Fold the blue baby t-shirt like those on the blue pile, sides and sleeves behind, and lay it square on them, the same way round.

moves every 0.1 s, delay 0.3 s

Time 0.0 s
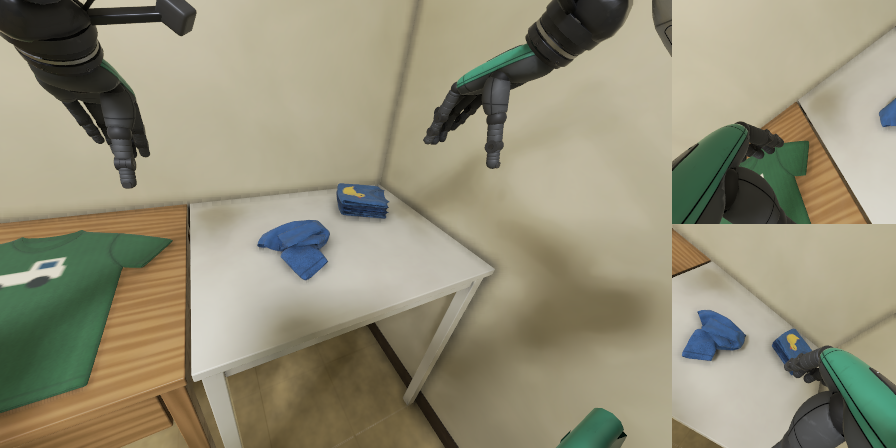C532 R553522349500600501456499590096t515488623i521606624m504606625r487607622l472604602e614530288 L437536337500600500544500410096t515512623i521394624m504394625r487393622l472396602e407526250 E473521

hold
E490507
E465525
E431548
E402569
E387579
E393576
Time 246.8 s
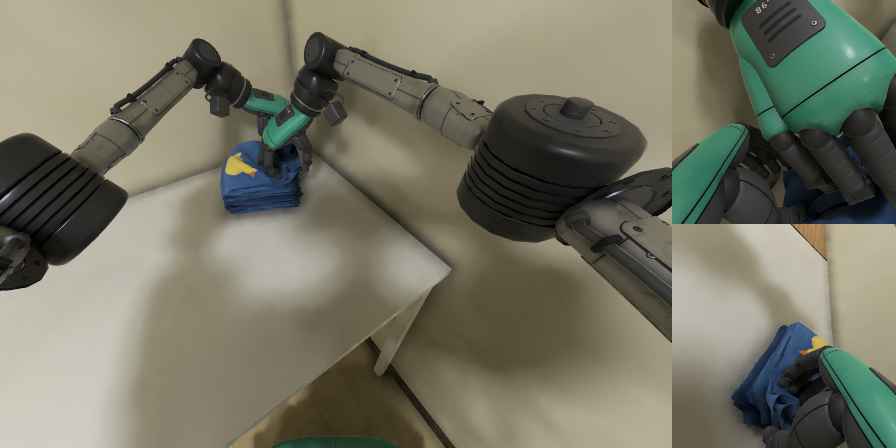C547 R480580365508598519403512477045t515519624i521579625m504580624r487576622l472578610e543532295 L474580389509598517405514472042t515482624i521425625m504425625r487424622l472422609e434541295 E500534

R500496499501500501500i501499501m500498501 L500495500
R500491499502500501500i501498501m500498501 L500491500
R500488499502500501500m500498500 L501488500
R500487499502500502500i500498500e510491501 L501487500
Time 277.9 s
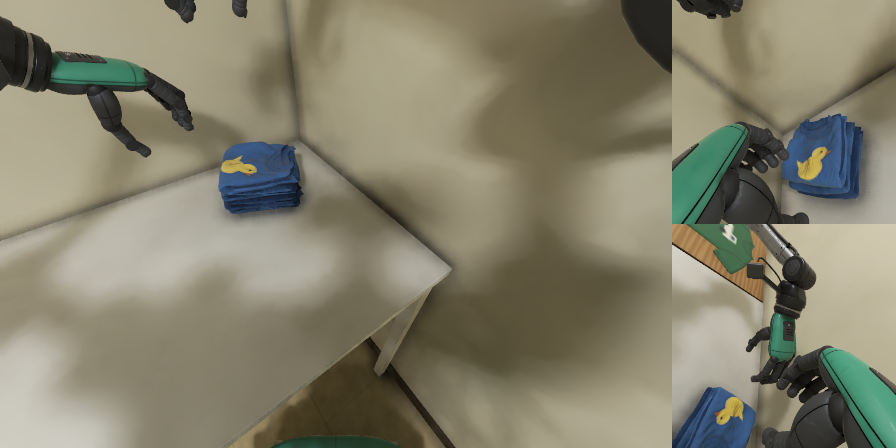C548 R469511345497595530401500489042t515518624i521576626m504576626r487576622l472578610e551498287 L431550341510597523435524428060t515490624i521416625m504416625r487416622l472413609e376536242 E500534

L481493472501497500500
L487496483
L495498494
L500500500
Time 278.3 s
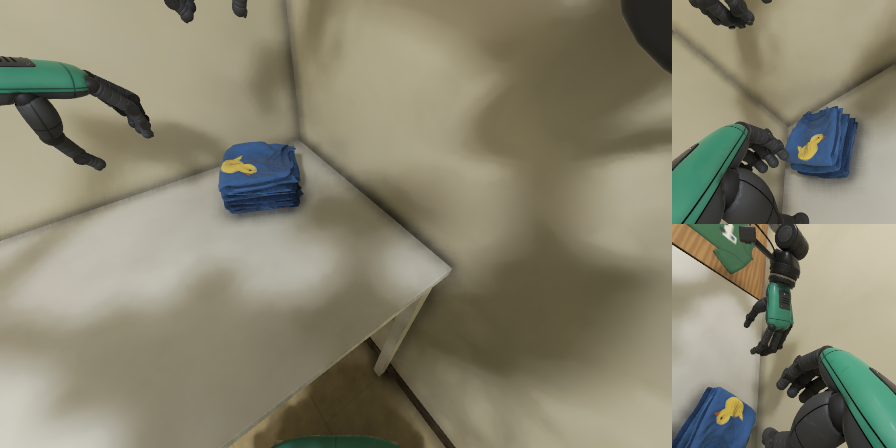C548 R469510345497595530401501489042t515518624i521576626m504576626r487576622l472578610e551498287 L423547329509596526439526425060t515490624i521416625m504416625r487416622l472413609e374528224 E500534

hold
hold
hold
hold
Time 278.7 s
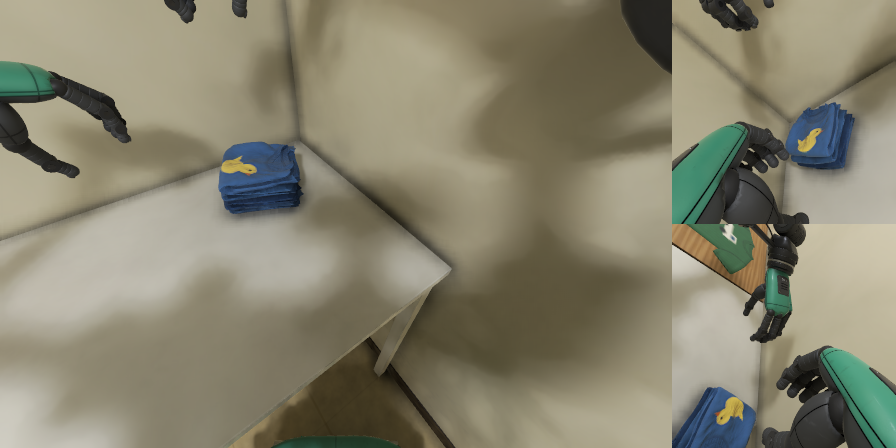C548 R469511345497595530401501489042t515518624i521576626m504576626r487576622l472578610e551498286 L421547328509596526439526425060t515490624i521416625m504416625r487416622l472413609e374527221 E500534

hold
hold
hold
hold
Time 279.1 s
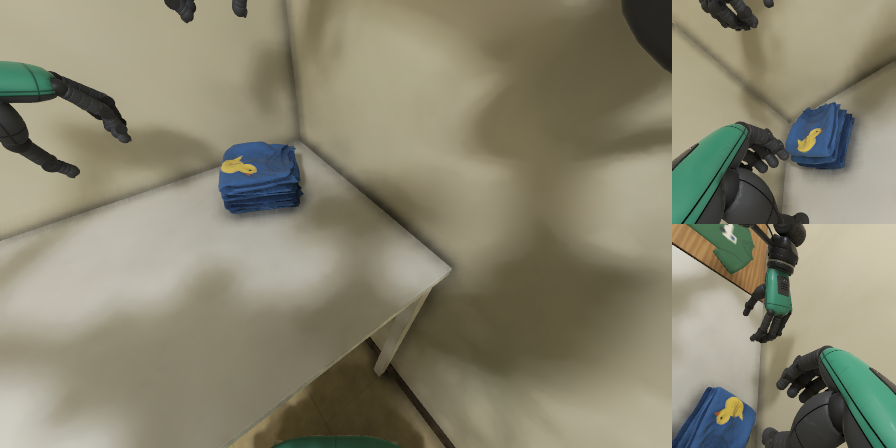C548 R469510345497595530401501489042t515518624i521576626m504576626r487576622l472578610e551498287 L421547328509596526439526425060t515490624i521416625m504416625r487416622l472413609e374527222 E500534

hold
hold
hold
hold
